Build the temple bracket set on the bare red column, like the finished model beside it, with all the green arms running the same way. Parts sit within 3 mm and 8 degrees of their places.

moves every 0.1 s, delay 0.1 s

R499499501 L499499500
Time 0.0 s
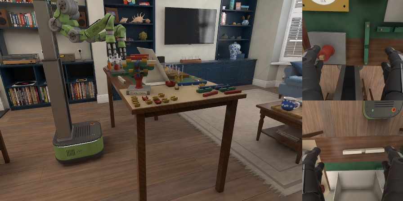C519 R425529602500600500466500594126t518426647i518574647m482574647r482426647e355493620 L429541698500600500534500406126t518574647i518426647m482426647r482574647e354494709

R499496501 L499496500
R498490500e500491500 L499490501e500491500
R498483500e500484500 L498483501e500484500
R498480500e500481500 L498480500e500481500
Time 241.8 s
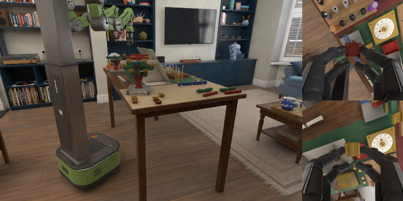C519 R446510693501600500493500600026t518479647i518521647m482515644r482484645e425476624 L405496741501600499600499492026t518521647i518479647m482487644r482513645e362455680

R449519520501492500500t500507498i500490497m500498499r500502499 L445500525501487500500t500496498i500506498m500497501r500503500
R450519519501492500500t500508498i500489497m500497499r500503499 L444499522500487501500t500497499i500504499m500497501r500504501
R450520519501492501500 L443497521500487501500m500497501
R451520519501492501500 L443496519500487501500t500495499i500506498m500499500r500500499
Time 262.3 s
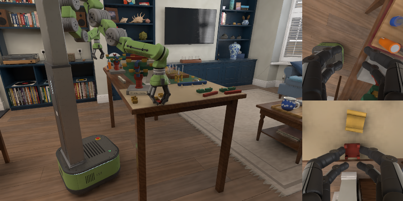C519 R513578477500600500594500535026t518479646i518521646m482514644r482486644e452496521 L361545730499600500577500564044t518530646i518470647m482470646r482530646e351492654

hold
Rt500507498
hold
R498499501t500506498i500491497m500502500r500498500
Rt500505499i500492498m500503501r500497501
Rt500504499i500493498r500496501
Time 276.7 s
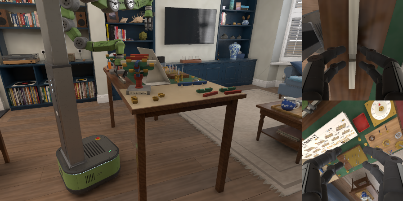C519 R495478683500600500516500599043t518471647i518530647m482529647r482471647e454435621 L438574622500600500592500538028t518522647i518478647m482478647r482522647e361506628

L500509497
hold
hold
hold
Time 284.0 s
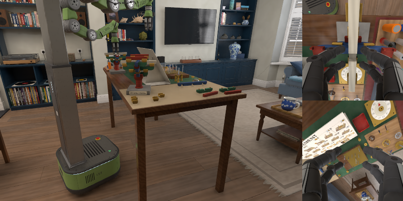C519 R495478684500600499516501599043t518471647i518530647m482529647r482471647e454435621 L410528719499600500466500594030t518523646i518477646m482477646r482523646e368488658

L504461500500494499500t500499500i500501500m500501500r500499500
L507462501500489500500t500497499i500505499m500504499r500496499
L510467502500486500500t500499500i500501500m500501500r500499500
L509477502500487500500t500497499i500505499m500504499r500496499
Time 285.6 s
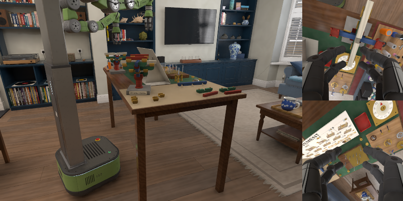C519 R496478678500600499516501599043t518471647i518530647m482529647r482471647e456435613 L415508714500600499443500582028t518522647i518478647m482478647r482522647e373473653

B482467505
B480463506
B478459506
B475455507
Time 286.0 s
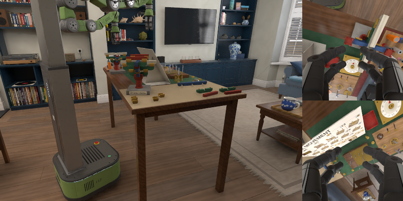C519 R497478663500600499514501599043t518471647i518530647m482529647r482471647e458435597 L416508698500600500442500582028t518522647i518478647m482478647r482522647e375473636

B473451508
B472447508
B470444508
B468442508
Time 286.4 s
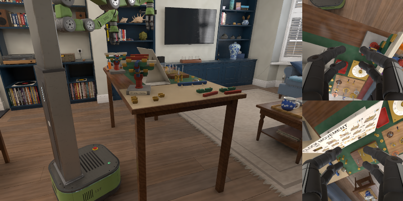C519 R500478642500600499512501599043t518471647i518530647m482529647r482471647e462435574 L418508675500600500440500580028t518522647i518478647m482478647r482522647e378473611

B467440509
B467438509
B466437510
B465436510
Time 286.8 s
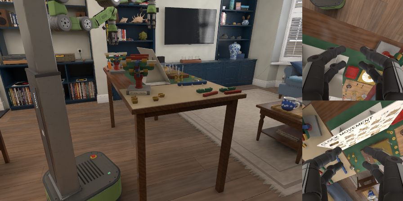C519 R504478616500600499509501600043t518471647i518530647m482529647r482471647e468435547 L421508647500600500438500579028t518522647i518478647m482478647r482522647e383473582

B465435510
B465434510
B465435510
B466437509
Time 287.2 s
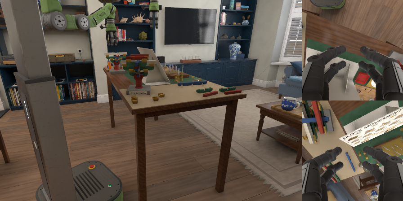C519 R508478592500600499506501600043t518471647i518530647m482529647r482471647e473435525 L424508621500600500436500577028t518522647i518478647m482478647r482522647e387473558

B466438509
B467439509
B468441509
B470444509
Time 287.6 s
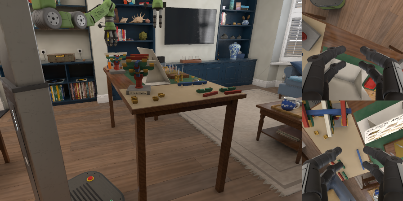C519 R514478562500600500503500600043t518471647i518530647m482529647r482471647e482435492 L429508588500600500434500575028t518522647i518478647m482478647r482522647e395473522

B471446508
B473449508
B474453507
B476458507
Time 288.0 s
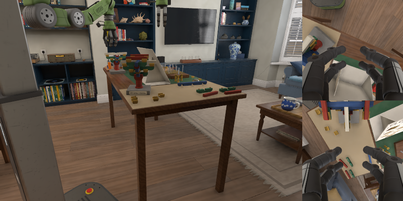C519 R519478540500600500501500600043t518471647i518530647m482529647r482471647e489435470 L434508564500600500432500573028t518522647i518478647m482478647r482522647e401473498

B479461506
B482465505
B484470504
B486476504
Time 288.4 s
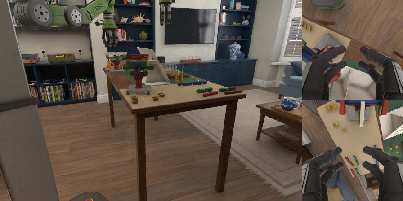C519 R523478524500600500499500600043t518471647i518530647m482529647r482471647e494435455 L437508547500600500431500572028t518522647i518478647m482478647r482522647e406473481

B489481503
B492485502
B495490501
B497495501
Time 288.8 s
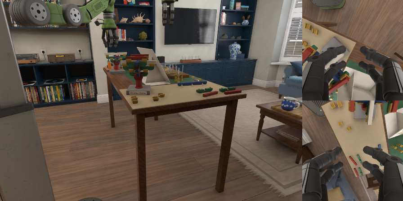C519 R525478517500600500498500600043t518471647i518530647m482529647r482471647e496435448 L439508539500600500430500571028t518522647i518478647m482478647r482522647e408473474

B501496501
B506491503
B511483506
B515475509
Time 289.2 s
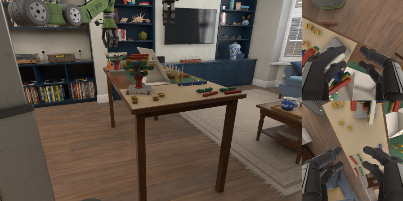C519 R526478517500600499498501600043t518471647i518530647m482529647r482471647e500435448 L440508539500600499430501571028t518522647i518478647m482478647r482522647e411473473

B519467511
B523460512
B526454514
B529450516
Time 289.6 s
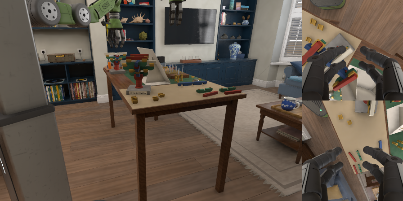C519 R540478517500600499494501600043t518471647i518530647m482529647r482471647e517435447 L453508536500600500427500569028t518522647i518478647m482478647r482522647e427473469

B532446518
B534443519
B535441520
B536440520
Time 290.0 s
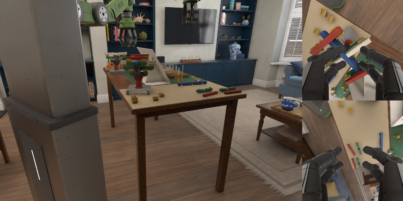C519 R560478520500600499489501599043t518471647i518530647m482529647r482471647e541435448 L472508533500600500423500564028t518522647i518478647m482478647r482522647e450473465

B536440520
B535442519
B533444518
B532447518
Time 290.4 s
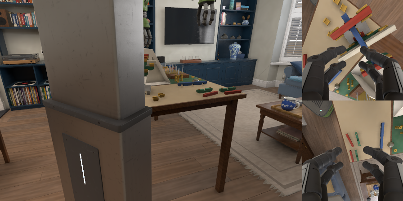C519 R582478523500600499483500599043t518471647i518530647m482529647r482471647e566435451 L494508532500600500420500560028t518522647i518478647m482478647r482522647e475473462

B529451517
B526456515
B522462512
B518469510
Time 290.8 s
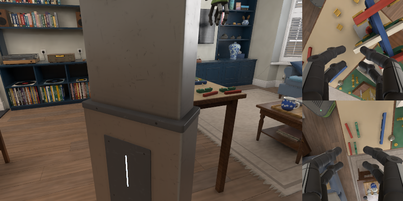C519 R599478527500600499478500598043t518471647i518530647m482529647r482471647e586435454 L510508531500600500417500556028t518522647i518478647m482478647r482522647e494473461

B514476508
B509484505
B504492502
hold
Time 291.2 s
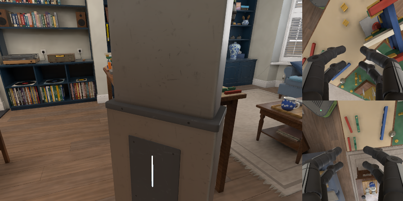C519 R607478529500600500476500597043t518471647i518530647m482529647r482471647e593435455 L519508531500600500416500554028t518522647i518478647m482478647r482522647e501473461

hold
hold
hold
hold
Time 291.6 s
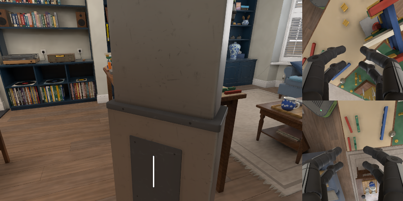C519 R605478529500600499476501597043t518471647i518530647m482529647r482471647e593435455 L517508531500600500416500554028t518522647i518478647m482478647r482522647e501473461

hold
hold
hold
hold
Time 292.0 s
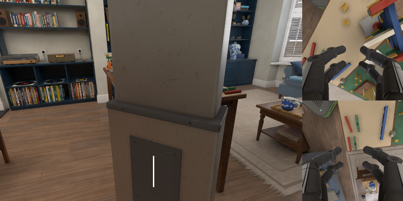C519 R607478529500600499476501597043t518471647i518530647m482529647r482471647e593435455 L518508531500600500416500554028t518522647i518478647m482478647r482522647e501473461

hold
R500499497 B504500500
B512500500
B520500501
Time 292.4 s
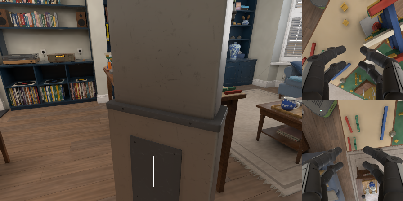C519 R606477529500600500476500597043t518471647i518530647m482529647r482471647e594435457 L518508532500600500416500554028t518522647i518478647m482478647r482522647e502473463

B527499501
B533499501
B539499501
B543500501
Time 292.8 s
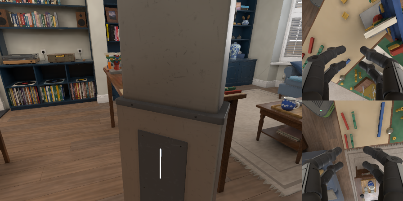C519 R613478541500600499476501597043t518471647i518530647m482529647r482471647e601435469 L524508543500600500416500554028t518522647i518478647m482478647r482522647e509473475

B546500501
B547499501
B548499502
B547499502
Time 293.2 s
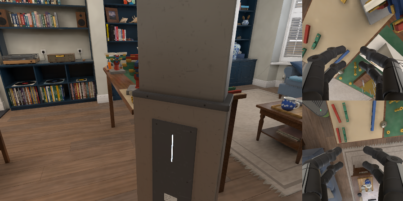C519 R622478559500600499476501597043t518471647i518530647m482529647r482471647e610435487 L533508561500600500416500554028t518522647i518478647m482478647r482522647e518473492

B545499501
B542499501
B538499501
B532499501
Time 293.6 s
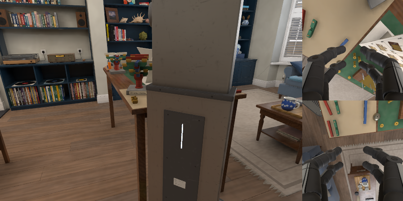C519 R631478577500600499475501597043t518471647i518530647m482529647r482471647e619435504 L542508578500600499415500553028t518522647i518478647m482478647r482522647e527473508

B525500501
B518500501
B511500500
hold
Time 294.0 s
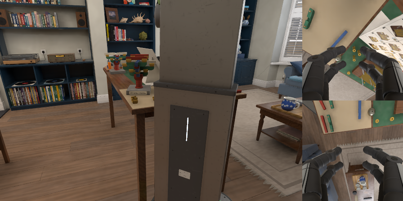C519 R635478586500600499475501597043t518471647i518530647m482529647r482471647e622435511 L546508587500600499415500553028t518522647i518478647m482478647r482522647e530473515

hold
L506506490500502500500
L513515484500505500500e504512489
L520526478500507500500e504515481
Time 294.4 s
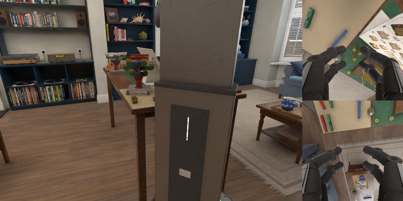C519 R634477585500600500475500597043t518471647i518530647m482529647r482471647e623435511 L547510584500600499416500555028t518522647i518478647m482478647r482522647e531475513

L525532474500508500500e504516474
L527536469500510500500
L528536467501511500500
L528537465500510500500
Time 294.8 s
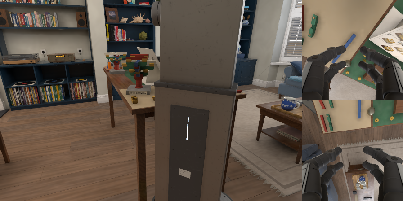C519 R635478586500600499475501597043t518471647i518530647m482529647r482471647e623435512 L556522574500600500423500564028t518522647i518478647m482478647r482522647e532481504

L528538465500510500500
L528538466500511499500
L528538467500511499500
L528537468500510500500
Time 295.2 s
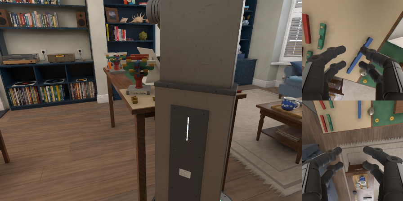C519 R635478585500600499475501597043t518471647i518530647m482529647r482471647e623435512 L569541558500600500436500577028t518522647i518478647m482478647r482522647e531495491

L528537468500510500500
L526535468500510499500
L524533470500509499500
L522530473500508499500
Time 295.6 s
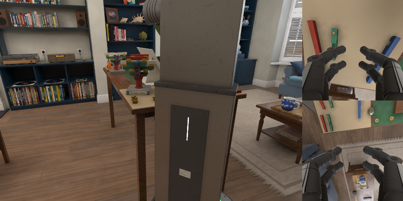C519 R635478585500600499475501597043t518471647i518530647m482529647r482471647e623435512 L580557544499600500448499586028t518522647i518478647m482478647r482522647e530501485

L519526477500507499500
L515519482500506499500
L510512488500504499500
L505506494
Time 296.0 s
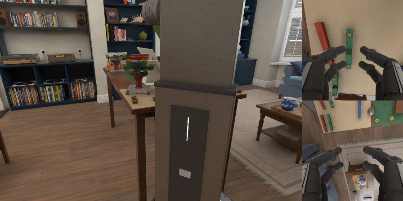C519 R635478585500600499475501597043t518471647i518530647m482529647r482471647e623435512 L588567535500600500457500590028t518522647i518478647m482478647r482522647e530504483

hold
hold
hold
hold
hold
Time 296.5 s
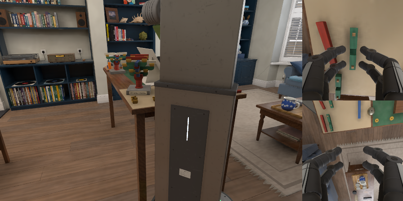C519 R635478585500600499475500597043t518471647i518530647m482529647r482471647e623435512 L588568534500600500457500591028t518522647i518478647m482478647r482522647e530504483

L499499500
hold
hold
hold
L500507499
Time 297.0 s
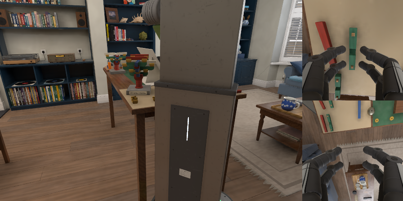C519 R635478585500600499475501597043t518471647i518530647m482529647r482471647e623435512 L588568534500600500457500591028t518522647i518478647m482478647r482522647e530504483

L501514499500501501500
L501515500
L500513500
L500510499
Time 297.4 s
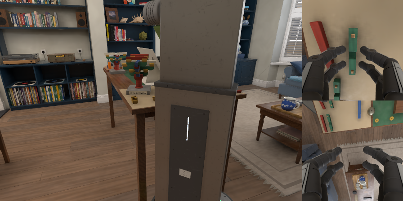C519 R635478585500600499475501597043t518471647i518530647m482529647r482471647e623435512 L588574534499600500458500591028t518522647i518478647m482478647r482522647e531506484

L500507498
L499504499
hold
hold
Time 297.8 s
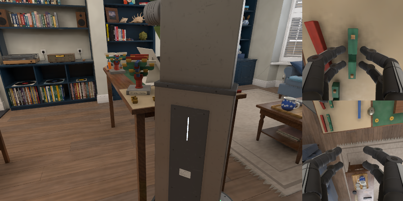C519 R635478585500600499475501597043t518471647i518530647m482529647r482471647e623435512 L588577534499600500458500591028t518522647i518478647m482478647r482522647e531506484

Lt500497500i500503500m500503500r500497500
Lt500495500i500505500m500505500r500495500
Lt500495500i500505500m500505500r500495500
Lt500495500i500505500m500505500r500495500
Lt500499499i500502499m500502499r500498499
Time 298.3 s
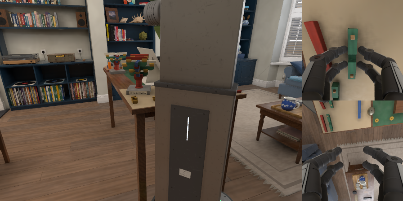C519 R635478585500600499475500597043t518471647i518530647m482529647r482471647e623435512 L588577534499600500458500591018t518517647i518483647m482483647r482517647e531506484

Lt500495499i500507498m500507498r500493498
Lt500492496i500512495m500512495r500488495
Lt500489496i500515494m500515494r500485494
hold
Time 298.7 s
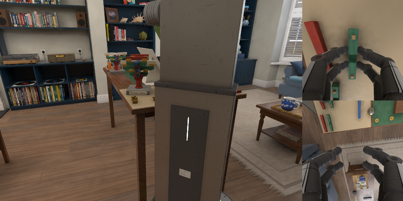C519 R635478585500600499475501597043t518471647i518530647m482529647r482471647e623435512 L588577534499600500458500591014t518515646i518485646m482485646r482515646e531506484

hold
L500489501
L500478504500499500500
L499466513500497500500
